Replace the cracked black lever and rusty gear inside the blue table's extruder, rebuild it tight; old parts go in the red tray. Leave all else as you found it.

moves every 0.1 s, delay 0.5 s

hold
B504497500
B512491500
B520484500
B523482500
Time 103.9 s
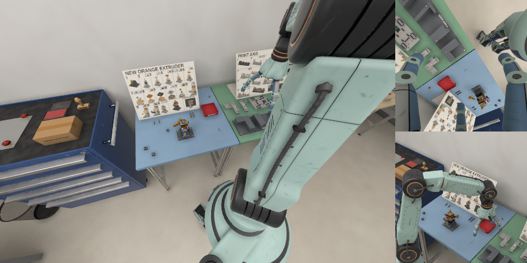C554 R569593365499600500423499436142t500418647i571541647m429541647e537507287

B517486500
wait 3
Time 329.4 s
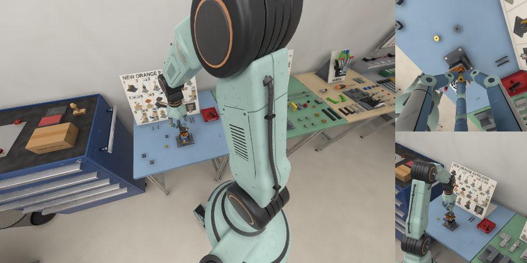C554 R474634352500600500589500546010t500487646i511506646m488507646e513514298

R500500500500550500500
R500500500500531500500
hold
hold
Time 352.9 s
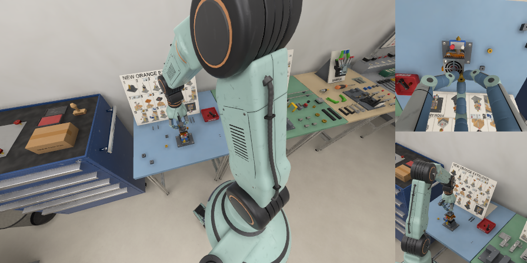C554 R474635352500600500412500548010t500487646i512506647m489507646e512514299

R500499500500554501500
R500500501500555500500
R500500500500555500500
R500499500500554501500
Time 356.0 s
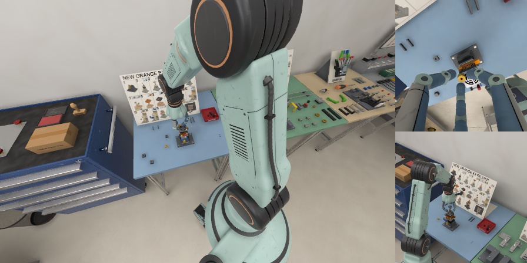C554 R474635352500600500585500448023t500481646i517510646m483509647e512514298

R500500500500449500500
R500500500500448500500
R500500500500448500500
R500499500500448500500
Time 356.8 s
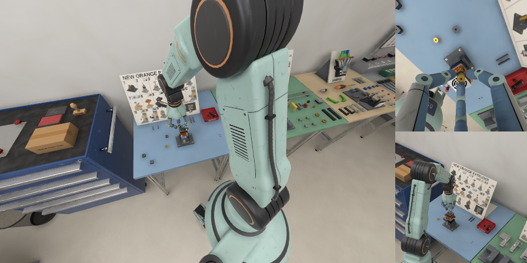C554 R474634352500600500553500585023t500481646i517510646m483509647e512514298

R500500500500449500500
R500500500500449500500
R500500500500448499500
R500500500500448499500
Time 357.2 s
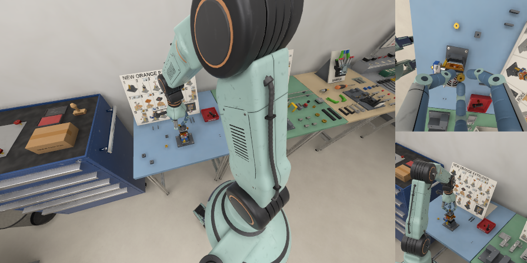C554 R474634352500600500477500597023t500481646i517510646m483509647e512514298

R500500500500448500500
R500500500500449500500
R500500500500448499500
R500500500500448499500
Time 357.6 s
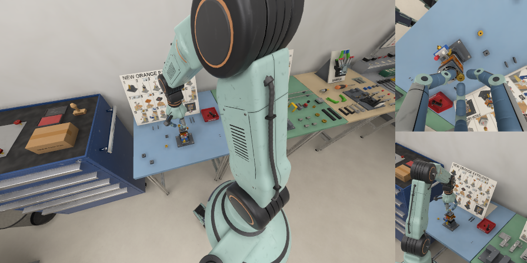C554 R474634352500600500415500552023t500481646i517510646m483509647e512514298

R500500500500449500500
R500500500500449500500
R500500500500448500500
R500500500500448500500
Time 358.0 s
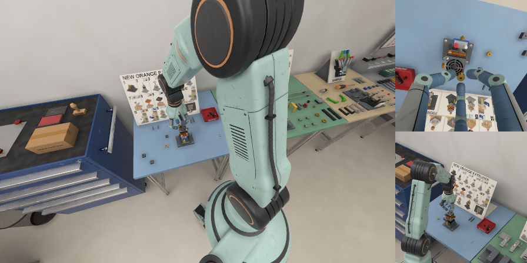C554 R474634352500600500403500476023t500481646i517510646m483509647e512514298

R500500500501449500500
R500500500501449500500
R500501500500464499500
R500502500500484499500
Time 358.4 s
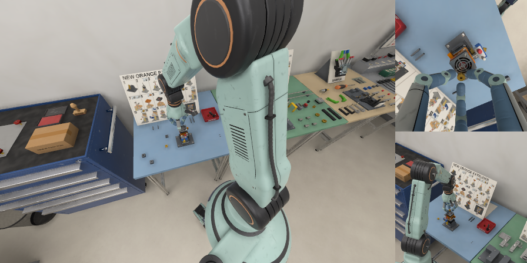C554 R474634352500600500440500420023t500481646i517510646m483509647e512514298

R500502500500497500500
hold
hold
Rt500501500i499499500m502499500
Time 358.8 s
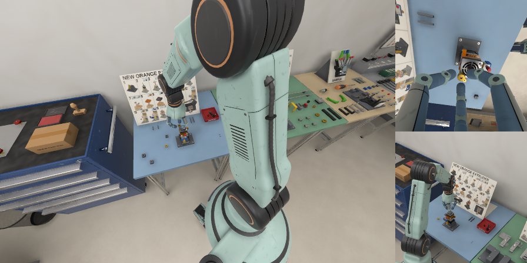C554 R474635352500600500507500400023t500481646i517510646m483509647e512514298

Rt500504500i497498500m505498500
hold
Rt500504500i496498500m505498500
Rt500504501i496498501m503498500
Rt500501500i499499500m502499499
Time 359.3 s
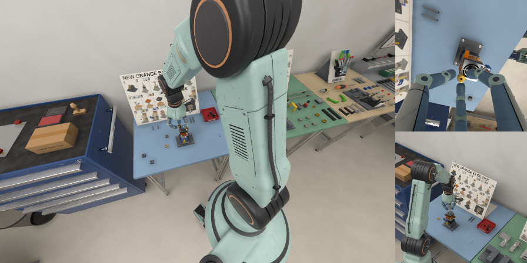C554 R474635352500600500507500400023t500481646i517510646m483509647e512514299

Rt500503498i495497497m506496496
Rt500505497i493495495m509495495
Ri493496496m508495496
R500499500500516500500t500506498i493496497
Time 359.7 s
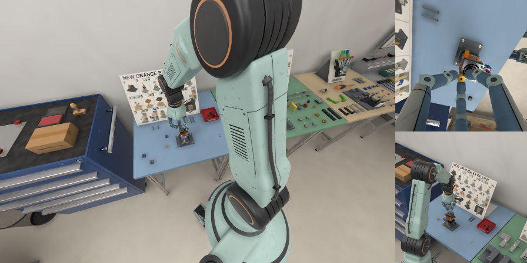C554 R474635352500600500507500400013t500486647i513508647m488507647e512514299

R500499500500537500500
R500500500500548500500i492497496m508495496
R500500500500552501500t500506497i491497495m509494495
R500500500500552501500
R500499500500551500500m508494496
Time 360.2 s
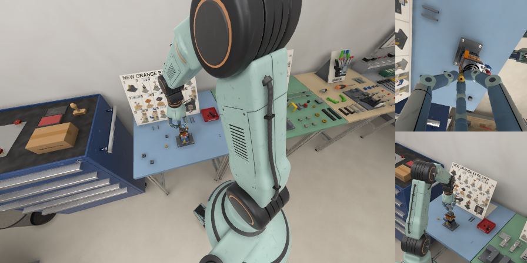C554 R474635352500600500497500400011t500486646i512507646m489506646e512514299

R500499500500551500500
R500500500500552500500
R500500500500552501500
R500499500500551501500
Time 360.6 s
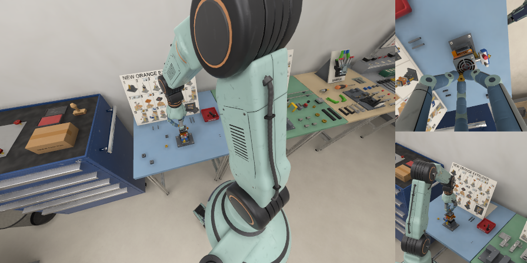C554 R474635352500600500429500430011t500487646i512506646m490507646e512514298

R500499499499551501500
R500500499499552500500i491498496m508493495
R500500500500552500500
R500500500500552500500
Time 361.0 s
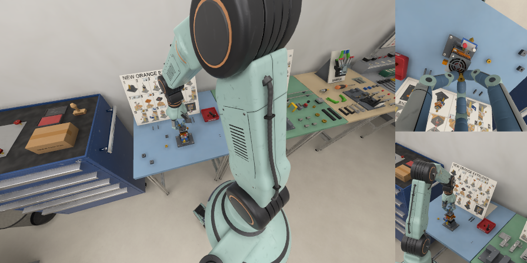C554 R474635352500600500400500500011t500486646i512506646m490507646e512514298

R500499500500552501500
R499499500500552501500
R499500500500552500500
R500500500500552500500
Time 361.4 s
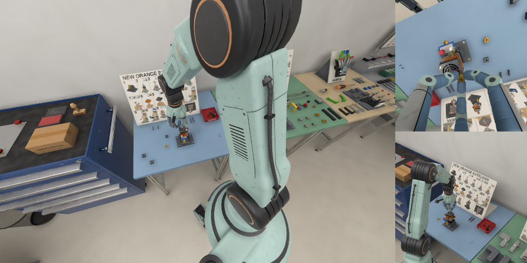C554 R474635352500600500437500577011t500487646i512507646m490507647e512514299

R500499500500552501500
R500499500500552501500
R500500500500551500500
R499500500500551500500t500507497m507492495
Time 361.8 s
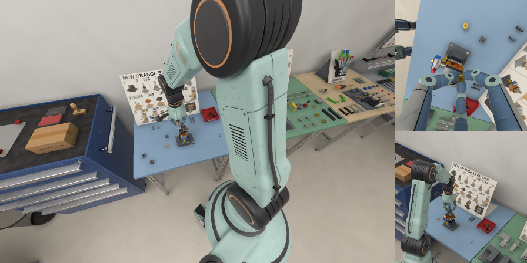C554 R474635352500600500510500599011t500487646i512507646m490507646e512515299

R499499500500552500500
R500499500500552501500
R500500500500551501500
R500500500500552500500i493497497m506491495
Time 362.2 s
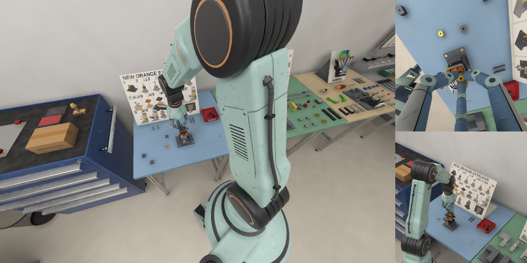C554 R474635352500600500578500563010t500486646i511507645m490507646e512514299

R499500500500552500500
R499500501500551500500
R500500501500536500500i490498496
R500500500500515500500
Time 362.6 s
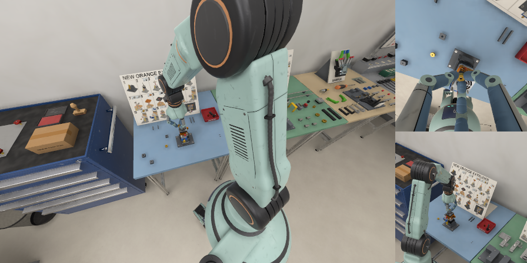C554 R474635352500600500599500490010t500486646i511507645m491508646e512514299

hold
R500500500
Ri489501496
Rt500505497i491499496
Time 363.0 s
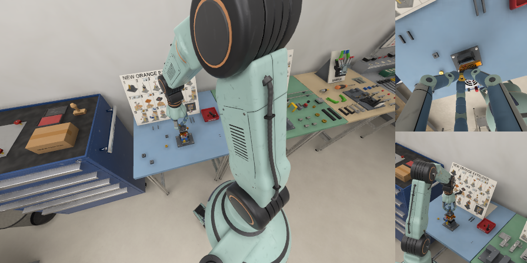C554 R474635352500600500575500434010t500487646i513505646m489506646e512514299

Rt500503499i495500498m503496498
Rt500499500i501500500m499500500
Rt500498500i502501500m498501500
Rt500496500i504503500m496502500
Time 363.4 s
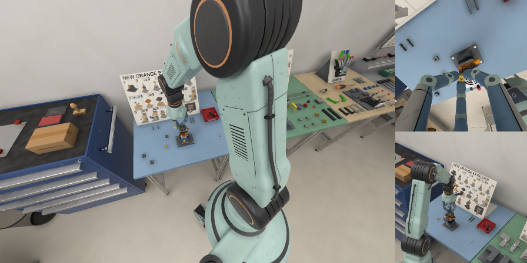C554 R474635352500600500575500434011t500487646i513505646m489507646e512514299

Rt500496500
Ri502502500
Rt500498500i500501500m497501500
Ri500501500m498501500
R500500500500491500500t500499500i500502500
R500499500500477500500
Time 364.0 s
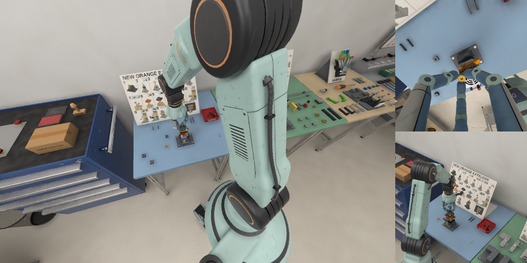C554 R474635352500600500575500434018t500484646i516507646m486508646e512514299

R500499500500469500500
R500499500500466500500
R500499500500466500500
R500499500500466500500
R500499500500465500500
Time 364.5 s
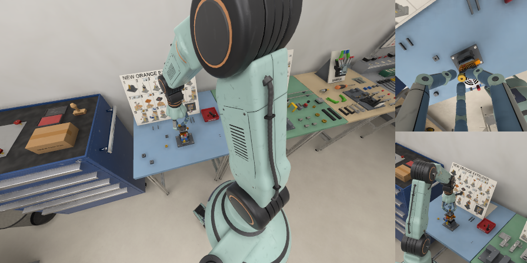C554 R474635352500600500581500442022t500481646i517509646m484509646e512514298

R500499500500465500500
R500500500500466500500
R501500500501467500500
R501500500501466500500
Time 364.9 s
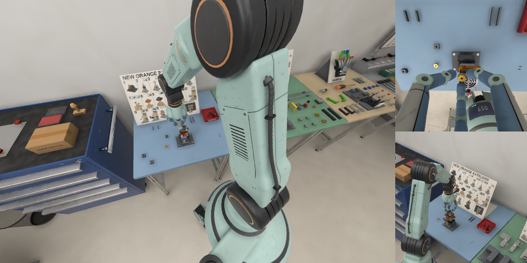C554 R474634352500600500599500489023t500481646i517510646m483510647e512514298

R500500500500466499500
R500501500500475499500
R500502500500489500500
hold
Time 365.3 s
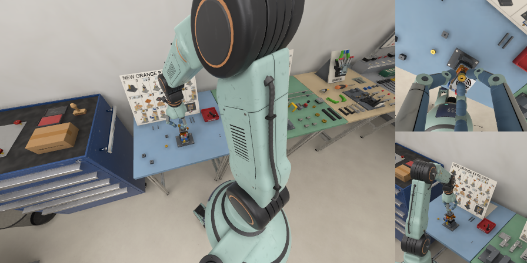C554 R474634352500600500589500546023t500481646i517510646m483510647e513514298

R500501500
hold
hold
Rm501500500
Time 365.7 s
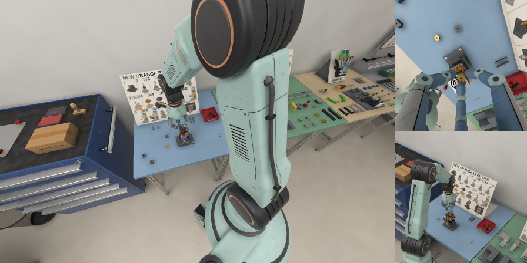C554 R474634352500600500567500574023t500481646i517510646m483510647e513514298

Rt500504500i496498500m504498500
hold
Rm504497500
Rt500504501i496498500m504497500
Rm504498500
Rt500504500i496498500m500500499
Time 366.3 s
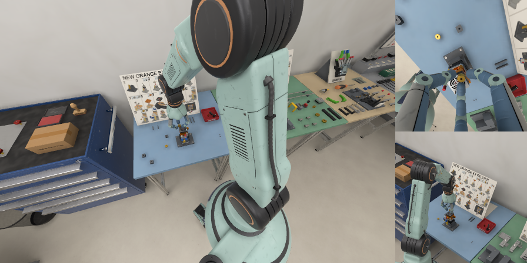C554 R474635352500600500567500574021t500482646i517510646m484509647e512514298

Rt500502498i497498498m505497497
Rt500505496i493496495m509495494
Ri493496495m510494495
Rm508495496
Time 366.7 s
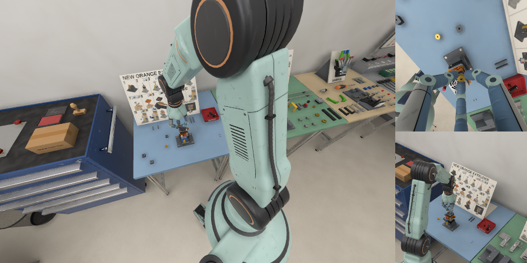C554 R474635352500600500567500574013t500486647i513507647m488507647e512514298

R500499500500513500500
R500499500500534500500
R499499500500548500500
R499500500500551501500i492497497m507493496
R500500500500552501500t500506497i490498496m507491495
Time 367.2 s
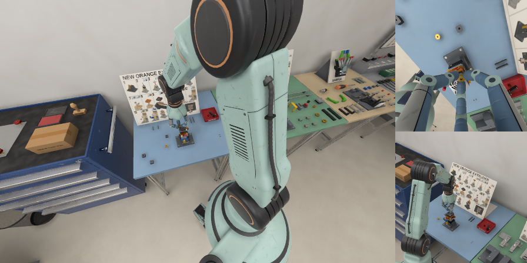C554 R474635352500600500567500574011t500487646i512507646m489507646e512514298

R500500500500552500500t500507497i489498495m508490494
R500500500500551500500i488500495m509489494
R500500500500552501500t500504499i492504498m505490496
R500500500500538500500i491505498m504489496
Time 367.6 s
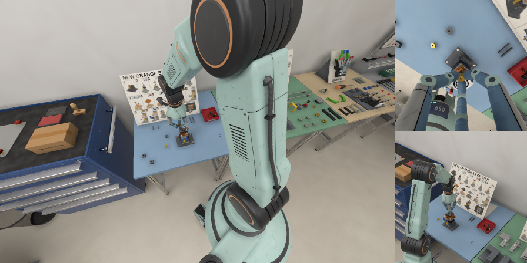C554 R474635352500600500595500530011t500487646i513505646m490509646e512514298

R500500500500517500500t500504498m504488495
R499500500i491503496
Rt500506497i493498497m503488496
Rt500507496i492496495m504487495
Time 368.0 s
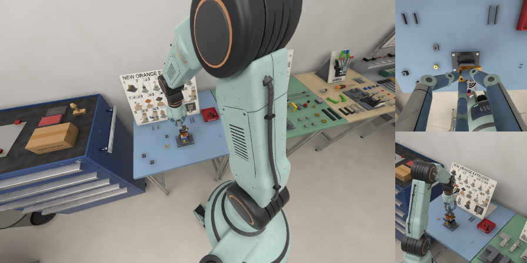C554 R474635352500600500589500454010t500488645i513503645m490509646e512514298

Rt500509496m505487495
Rt500506498i494497497m505493497
Rt500501500i499500500m501499500
Rt500498500i501501500m499501500
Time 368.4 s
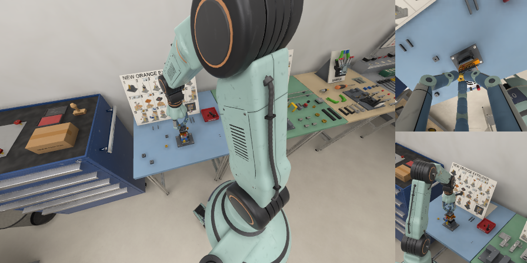C554 R474635352500600500575500433010t500486646i510508646m491508646e512514298

Rt500496500i503502500m497502500
Rt500496500i503502500m496501500
R500500500m497500499
hold
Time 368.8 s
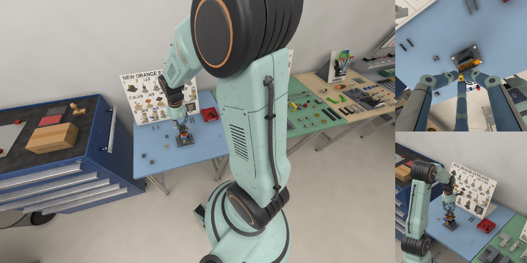C554 R474635352500600500575500434012t500486646i511508646m490509646e512514298

Rt500499500i502500500m497500500
R500500500500496500500
R500500500500483500500t500499500i502499501m497500501
R500500500500471500500
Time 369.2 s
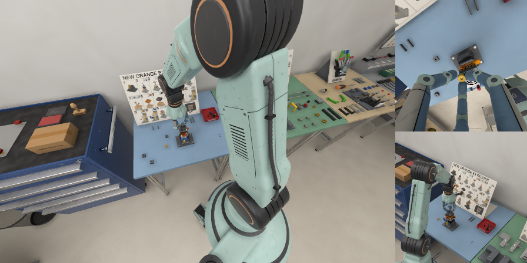C554 R474635352500600500575500434018t500482646i514510646m487510646e512514298

R500499500500466499500
R500499500500465499500i501500500
R500500500500466500500
R500500500500466500500
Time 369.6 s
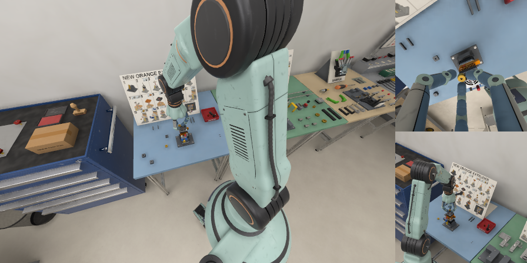C554 R474635352500600500582500443021t500481646i515510646m485510646e512514298

R500499500500466500500
R500499500500466500500
R500500500500466500500
R500500500500465500500
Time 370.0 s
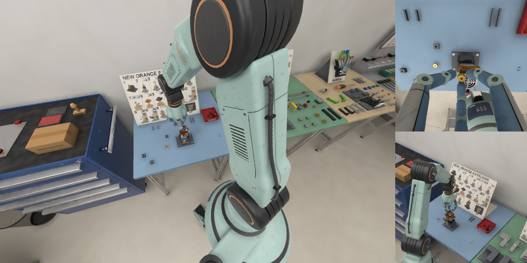C554 R474635352500600500600500497023t500481646i517510647m484510647e512514298

R500500500500465500500
R500500500500470499500
R500501500500484499500
R500502500500495500500
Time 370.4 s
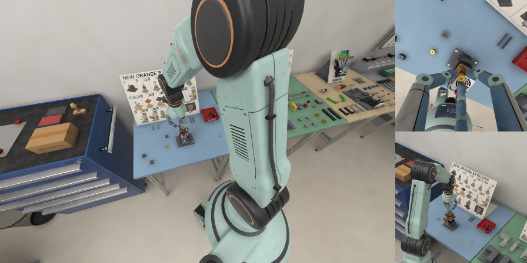C554 R474634352500600500591500541023t500481646i517510647m484510647e513514298

hold
hold
Rt500502500i498499500m502498500
Rt500505500i496497500m504497500
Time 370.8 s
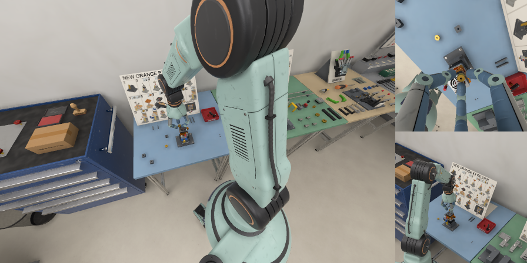C554 R474634352500600500567500574023t500481646i517510647m484510647e512514298

hold
Rt500505500i495497500m504497500
Ri497499500m502499500
Rt500502499i496498498m505497498
R500500500500501500500t500505497i493496495m509495495
